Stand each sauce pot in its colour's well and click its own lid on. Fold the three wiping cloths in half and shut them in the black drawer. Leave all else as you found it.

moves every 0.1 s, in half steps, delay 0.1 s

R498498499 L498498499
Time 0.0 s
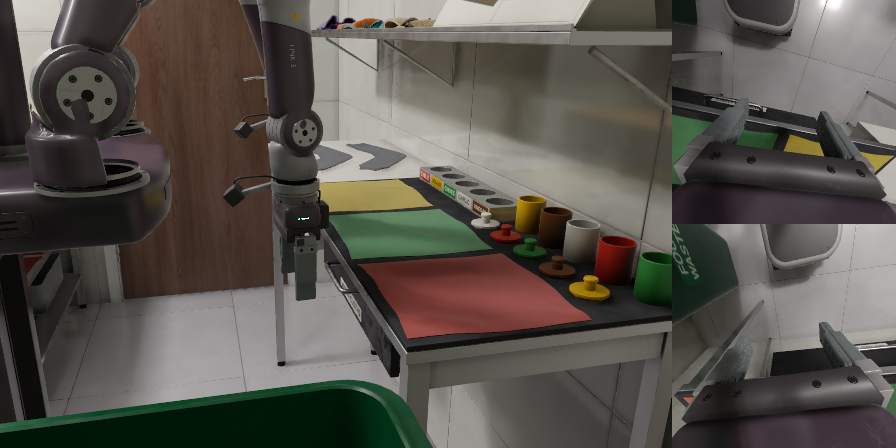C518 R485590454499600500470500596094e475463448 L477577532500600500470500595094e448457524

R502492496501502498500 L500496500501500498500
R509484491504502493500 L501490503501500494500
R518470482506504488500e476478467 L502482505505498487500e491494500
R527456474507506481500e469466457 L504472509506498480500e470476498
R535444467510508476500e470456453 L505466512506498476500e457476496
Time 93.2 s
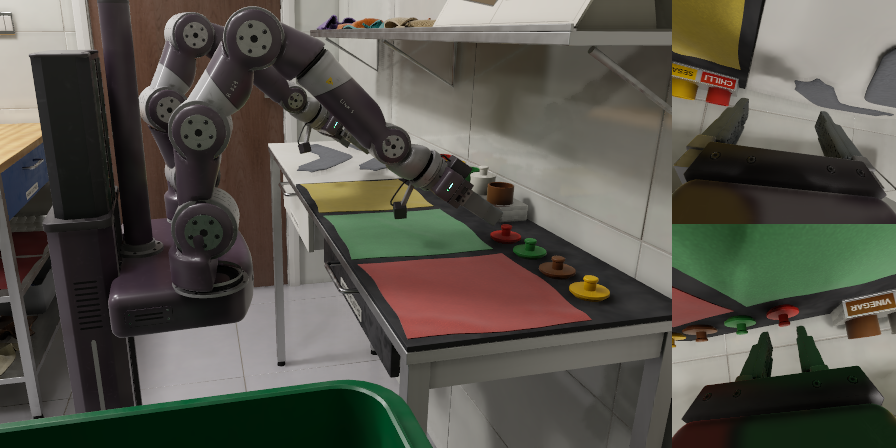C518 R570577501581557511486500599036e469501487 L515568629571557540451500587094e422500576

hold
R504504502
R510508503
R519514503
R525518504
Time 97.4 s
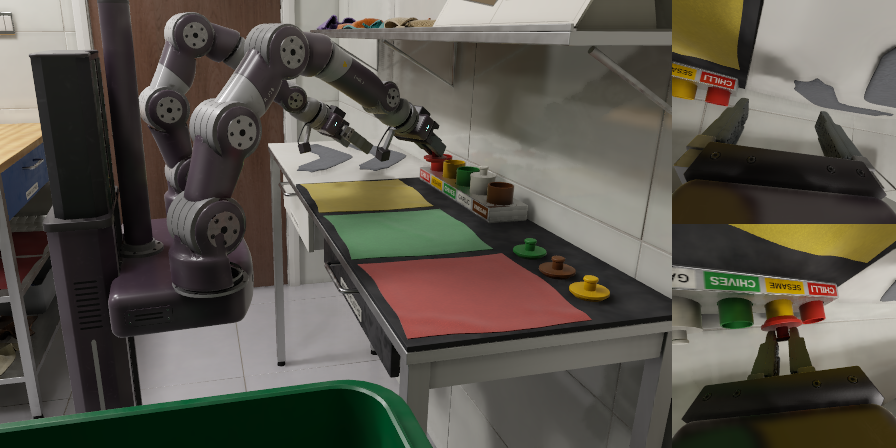C518 R558565589560558555432500573018e476507512 L515569630571557540451500587094e422500576

R514500586503490499500
R524500576
R530500559
R532500542501498498500
R525500526
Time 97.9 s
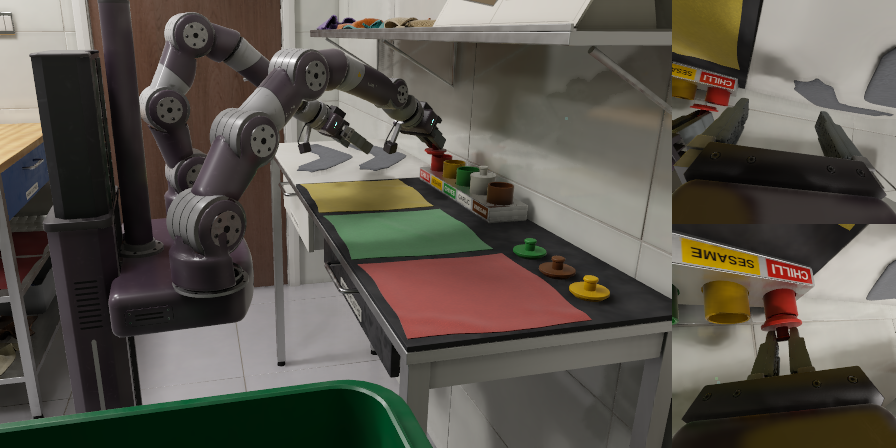C518 R562565610556558560427500568018e484518525 L515569630571557540451500587094e422500576

R518500514
R508498506
hold
R499498497
hold
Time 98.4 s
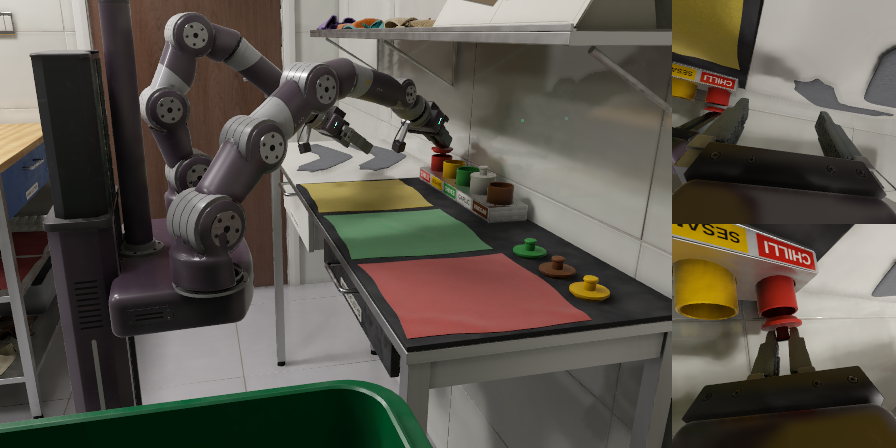C518 R566565615555557560426500568018e488523529 L515569630571557540451500587094e422500576

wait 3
R499500497
R499502497
R498504495500502500500
R498504495
R499504497
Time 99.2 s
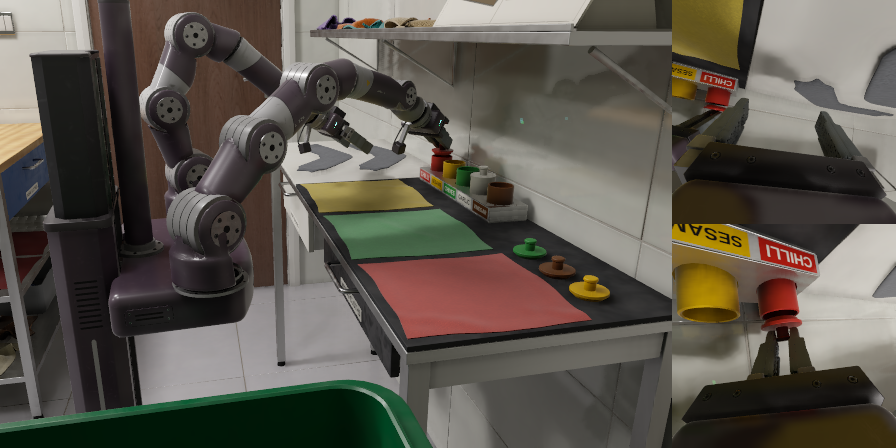C518 R567566614556558560427500568018e488523529 L515569630571557540451500587094e422500576

R499506497
R499506497
R498506499
R498506499
R497506496
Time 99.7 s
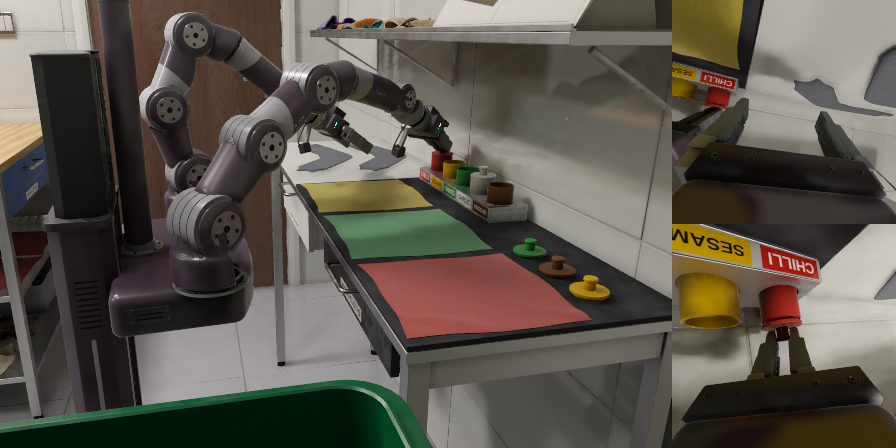C518 R567568614556557560427500568018e488523529 L515569630571557540451500587094e422500576

R497506496
R499508497
R499512497
R499514497
R499518497499500502500
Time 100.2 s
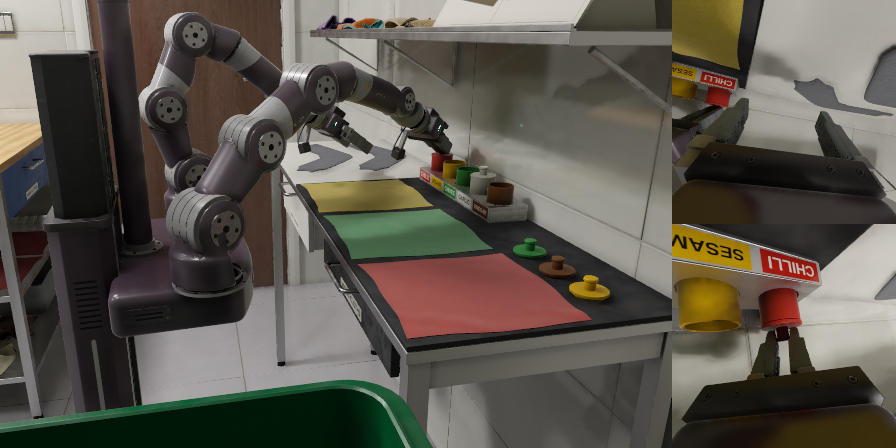C518 R567569614556556560427500568018e488523529 L515569629571557540451500587094e422500576

R499522497
R499524497
R499528497
R499530497
R499532497
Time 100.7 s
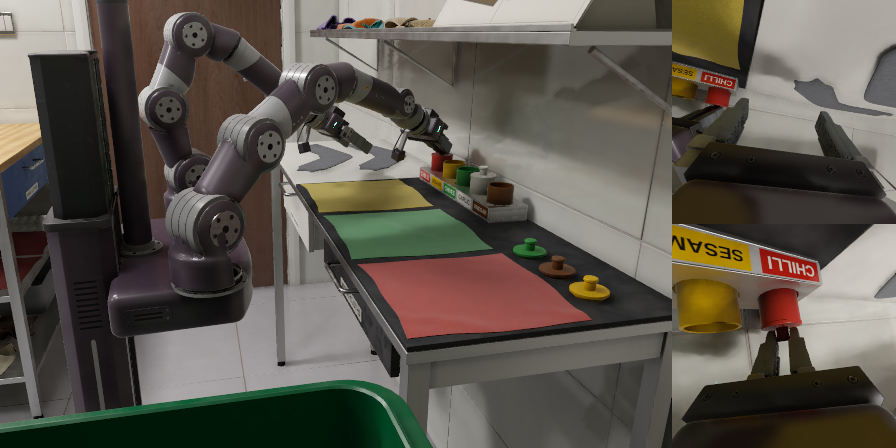C518 R567569614557555561427500568018e488523529 L515568629571557540451500587094e422500576

R499534497
hold
hold
R499528497
R499520497
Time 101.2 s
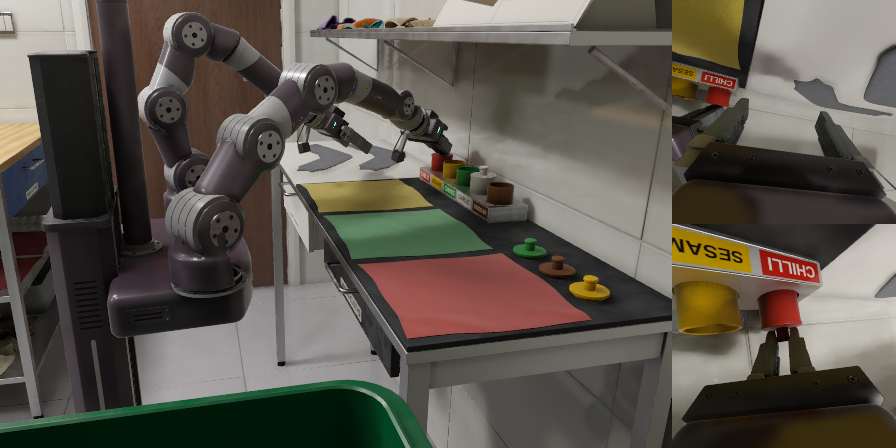C518 R567569614557554561427500568018e488523529 L514568629571557540451500587094e422500576

R499512497
R497504496
R497498496
R499490497
hold
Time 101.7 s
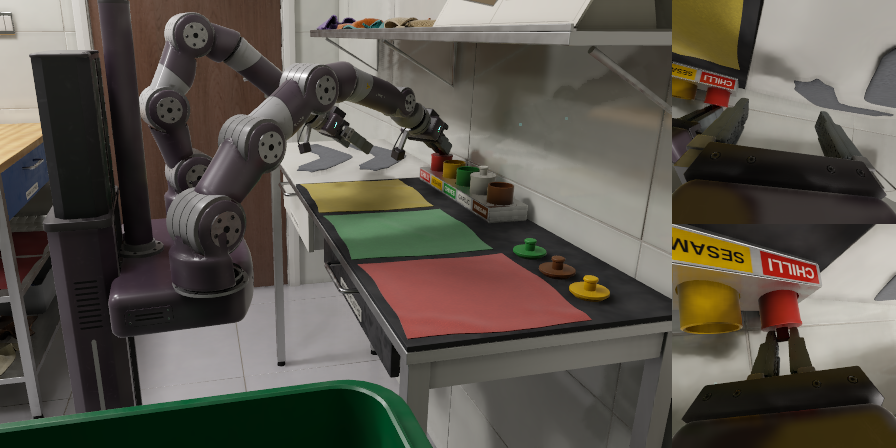C518 R567569614556557560427500568018e488523529 L515569630571558540451500587094e422500576

hold
hold
hold
R498500499
R498502499500500500518
hold
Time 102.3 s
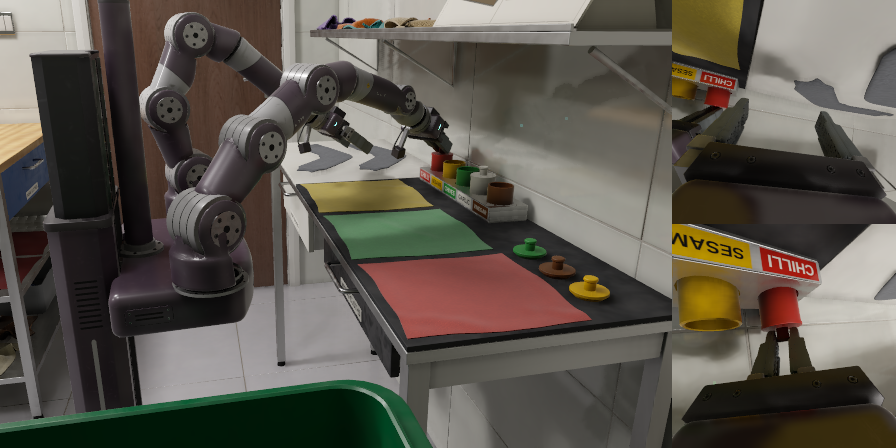C518 R567569614556557560427500568020e488523529 L515569630571557540451500587094e422500576

hold
hold
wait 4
R492496489
R484492483
R475484471
